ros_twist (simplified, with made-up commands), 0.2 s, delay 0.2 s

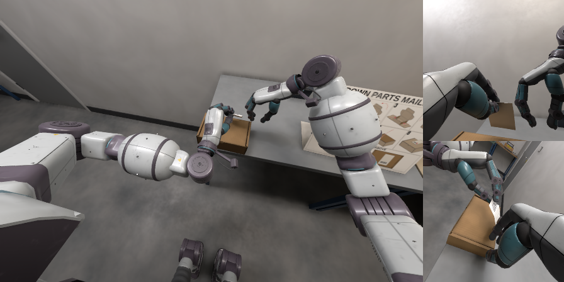R 649 -82 927, -1 0 -100, 15 99 0, 24, tips 21 36 153, 30 80 154, 6 80 154. L 601 38 966, 83 -34 -44, -55 -39 -74, 0, tips 21 -51 153, 30 -65 154, 6 -63 154. Base. Camera 203 16 1381, 53 13 -84, 23 -97 0

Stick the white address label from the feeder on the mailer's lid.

right_twist: {linear: {x: 0.013, y: 0.015, z: 0.000}, angular: {x: -0.02, y: -0.01, z: 0.03}}
right_gripper: {position: 0.024}
right_thumb: {thumb_x: 0.000, thumb_y: 0.000, thumb_z: 0.000}
right_index: {index_x: 0.000, index_y: 0.000, index_z: 0.000}
right_middle: {middle_x: 0.000, middle_y: 0.000, middle_z: 0.000}
left_twist: {linear: {x: 0.000, y: 0.000, z: 0.000}, angular: {x: 0.00, y: 0.00, z: 0.00}}
left_gripper: {position: 0.000}
left_thumb: {thumb_x: 0.000, thumb_y: 0.017, thumb_z: 0.003}
left_index: {index_x: 0.002, index_y: -0.008, index_z: 0.003}
left_middle: {middle_x: 0.000, middle_y: -0.005, middle_z: 0.001}
cmd_vel: {linear: {x: 0.000, y: 0.000}, angular: {z: 0.00}}
